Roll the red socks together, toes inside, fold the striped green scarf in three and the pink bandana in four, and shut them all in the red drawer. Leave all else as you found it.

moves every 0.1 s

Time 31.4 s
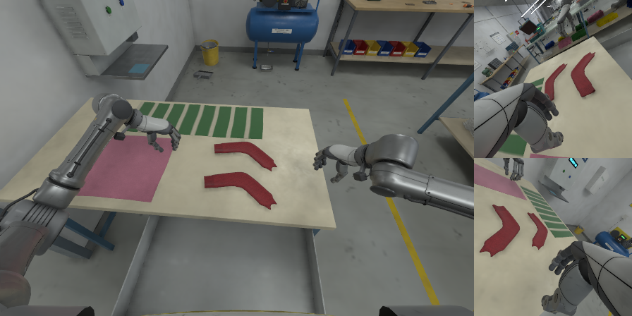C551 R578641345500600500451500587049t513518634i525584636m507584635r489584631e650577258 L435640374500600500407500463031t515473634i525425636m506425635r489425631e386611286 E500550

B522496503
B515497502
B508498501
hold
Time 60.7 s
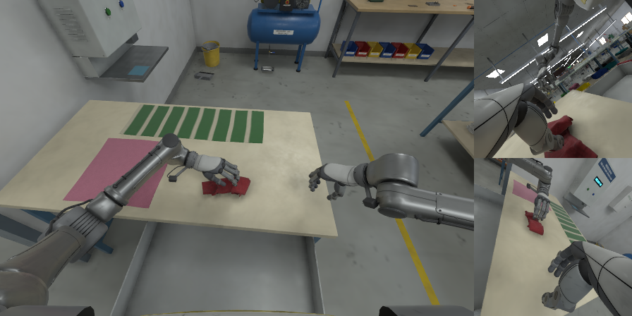C551 R573647330499600500429499570040t514522635i525579635m507578635r489579631e652571255 L493660348557581487421558518042t514479634i524420636m507420635r489420631e402622288 E500550

L499481499504500517500
L508480497504500522500
L515482496505500525500
L520488495506500525500
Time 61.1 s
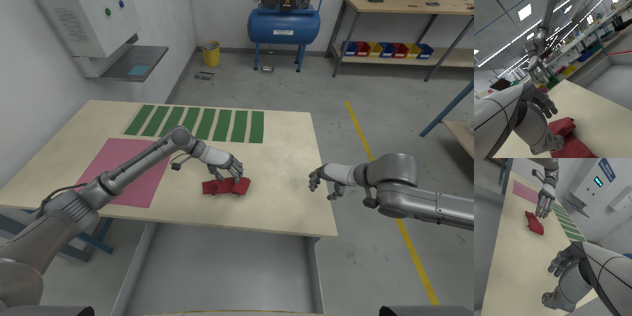C551 R573647330500600500429500570040t514522635i525579635m507578635r489579631e652571255 L495653348526596493406527521042t514478634i524420636m507420635r489420631e399613296 E500550

L524494493506500524500
L522498493505500521500
L518499495505500517500
L510499497503500510500
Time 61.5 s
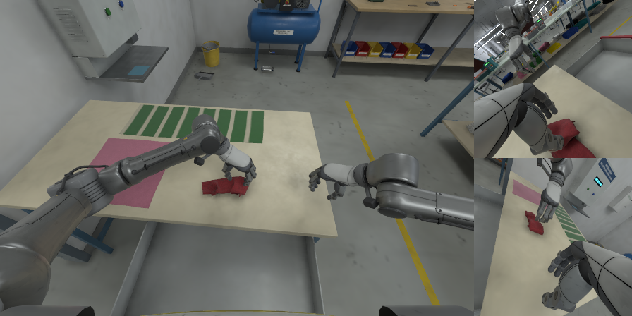C551 R573647330499600500429499570040t514522635i525579635m507578635r489579631e652571255 L502652346496600500403496522042t514478634i524420636m507420635r489420631e408607307 E500550

L503499498
hold
hold
L502501499501502502500
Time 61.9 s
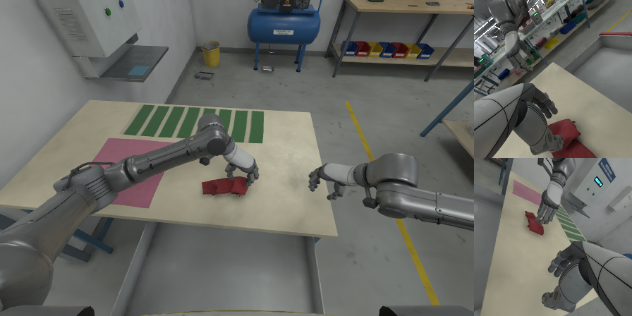C551 R573647330499600500429499570040t514522635i525579635m507578635r489579631e652571255 L503652346491600502403490522042t514478634i524420636m507420635r489420631e410606308 E500550

L505503499502504506500
L509506499503506510500
L511509499504508513500
L512513498505510514500
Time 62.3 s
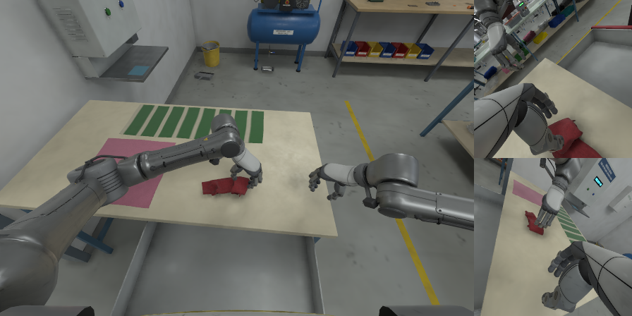C551 R573647330500600500429500570040t514522635i525579635m507578635r489579631e652571255 L507655346477597508408476530042t514478634i524420636m507420635r489420631e418604313 E500550

L511516499505509513500
L507517499504506511500
L503517499503504508500
L500515499502502504500
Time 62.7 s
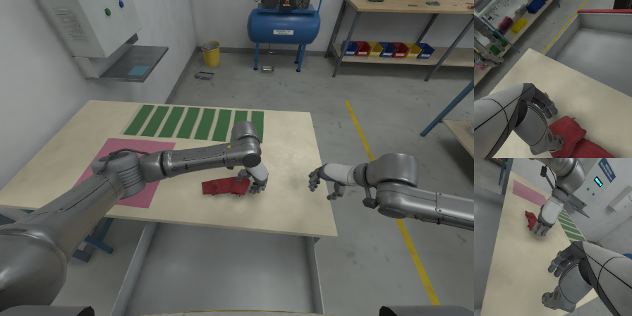C551 R572647330499600500429499570040t514522635i525579635m507578635r489579631e652571255 L509662346463592516416460537042t514478634i524420636m507420635r489420631e429602316 E500550

L499512499502501502500
L499507499
hold
hold
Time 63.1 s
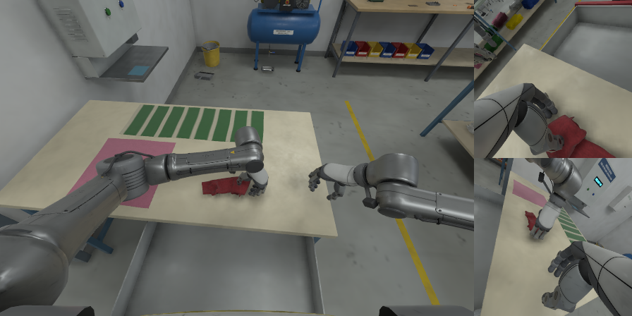C551 R572647330499600500429499570040t514522635i525579635m507578635r489579631e652571255 L510666346460590518418456537042t514478634i524420636m507420635r489420631e430603316 E500550

hold
Lt501495500i500503500m500503500r500503500
L498500499t501493500i500505500m500505500r500505500
Li500505500m500505500r500505500
L498500500500499499500t501495500i500505500m500505500r500505500
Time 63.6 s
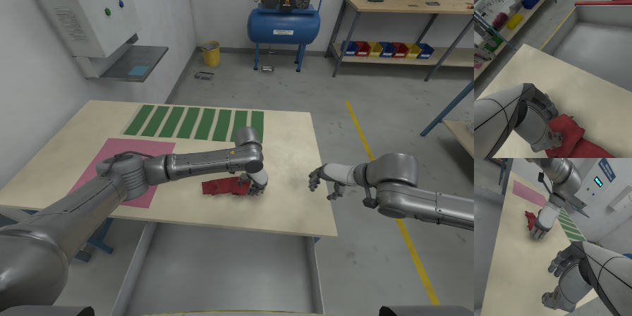C551 R572647330499600500429499570040t514522635i525579635m507578635r489579631e652571255 L509666346460590518418457537032t515473634i524425636m507424635r489424631e430604316 E500550

L498500500t501495500i500505500m500505500r500505500
L497500500500500499500t501495500i500505500m500505500r500505500
L497500500t501496500i500506500m500505500r500505500
L497501500499500499500t501495500i500506500m500505500r500505500
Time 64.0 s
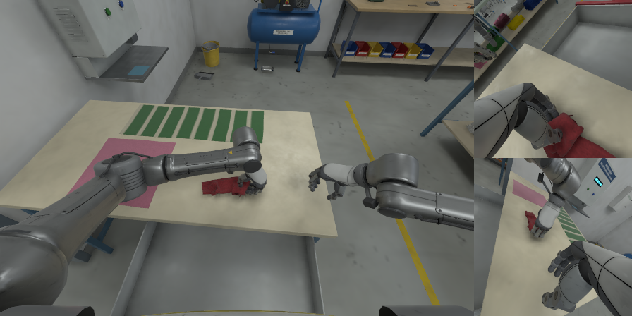C551 R572647330499600500429499570040t514522635i525579635m507578635r489579631e652571255 L509667347462591518417458537021t516467634i524431636m507430635r489430631e429604315 E500550

Lt501495500i500506500m500505500r500505500
L497500500t501495500i500506500m500505500r500505500
L497500500500500499500t501495500i500506500m500505500r500505500
L497501500t501494500i500507500m500505500r500505500
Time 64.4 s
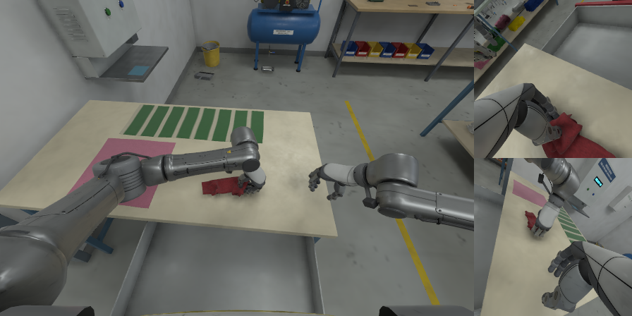C551 R572647330499600500429499570040t514522635i525579635m507578635r489579631e652571255 L508667347463591517417459537010t516463635i525438636m507436636r489436631e428604315 E500550

Lt501494500i500507500m500506500r500505500
L498501499500500499500t501493499i500508499m500506499r500505500
L497501500t501496499i500509498m500507499r500505500
L497501500499500499500m500507499r500506500
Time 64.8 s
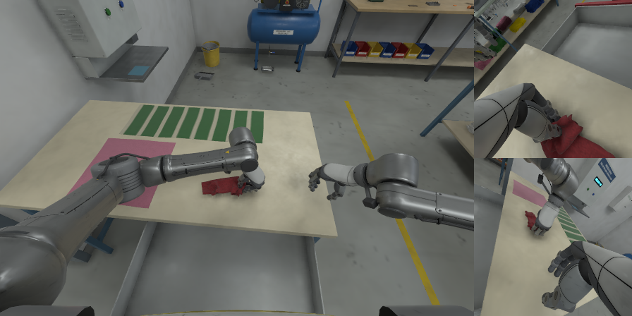C551 R572647330499600500429499570040t514522635i525579635m507578635r489579631e652571255 L507668347463592517416460537005t516463636i526443637m507441636r489443632e427604315 E500550

L497500500499500498500i499504499m500507499r500506500
L496498501499500496500t501492498i499503499m499503499
L494493501497500493500t502486497i498506498m499503498
L492488502495500489500t502480495i497509497m499505497
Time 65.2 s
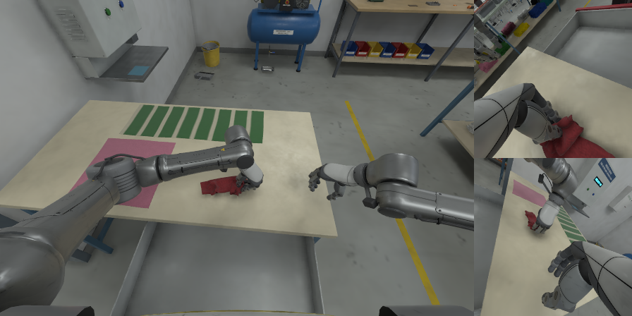C551 R572647330499600500429499570040t514522635i525579635m507578635r489579631e652571255 L507667348468593515415464538004t516464636i526445636m507443637r489448632e424605314 E500550

L490483503494499484500t503478493i497511496
L488481504493497481500t503478493m500506497
L486483504492494479500t503479493m500507497
L484485505492491478500t503479493
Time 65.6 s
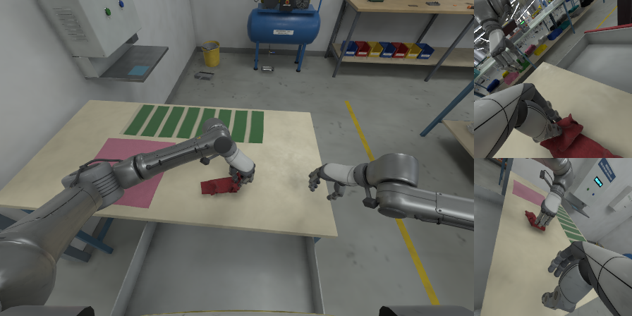C551 R572647330499600500429499570040t514522635i525579635m507578635r489579631e652571255 L503660349496600503407495536002t516462636i526445636m507442637r489448632e412606309 E500550

L481489506493489477500t503479493
L480494505494487476500t503479493
L478500502494486476500t503479493
L476504501495487477500t502479493
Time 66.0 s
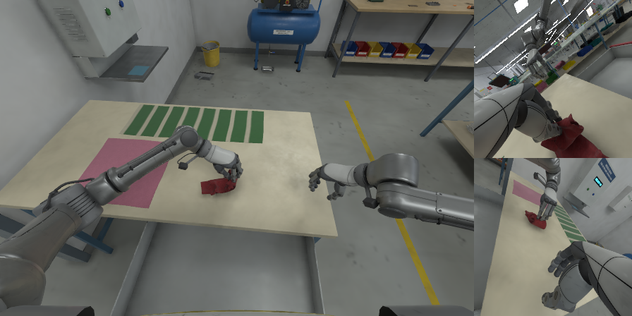C551 R573647330499600500429499570040t514522635i525579635m507578635r489579631e652571255 L496657351531595496407531517002t516462636i526444636m507442637r489448632e400614296 E500550

L475509499497487479500t502479493
L476512498498487480500t502479493
L479512497499489483500t502479493
L483510497500492487500t502479493
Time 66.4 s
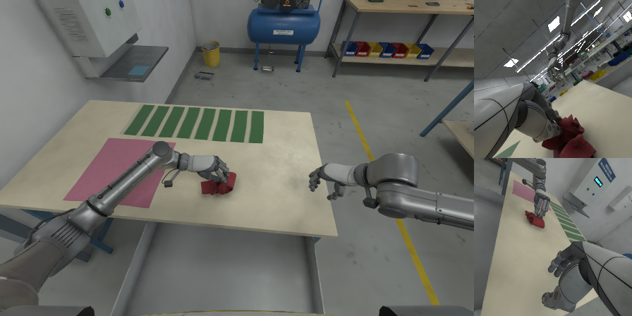C551 R573647330499600500429499570040t514522635i525579635m507578635r489579631e652571255 L487660352558582501418558499002t516461636i526444636m507442637r489449632e395624279 E500550

L491506498500496493500t502480493
Lt502480493
Lt502480493
Lt502480493
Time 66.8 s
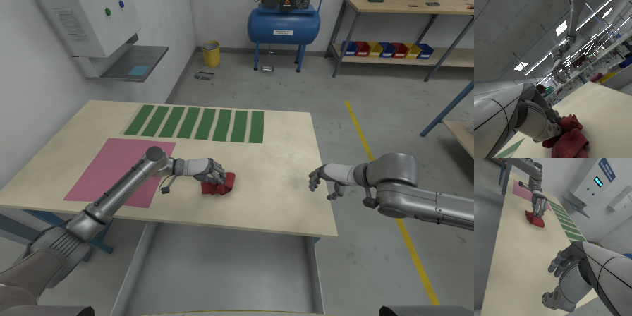C551 R573647330499600500429500570040t514522635i525579635m507578635r489579631e652571255 L485662351563578503422563497002t516461636i526444636m507442637r489449632e395626276 E500550

Lt502480493
Lt502480493
L500499498500500499500t502480493
Lt502480493
Lt502480493
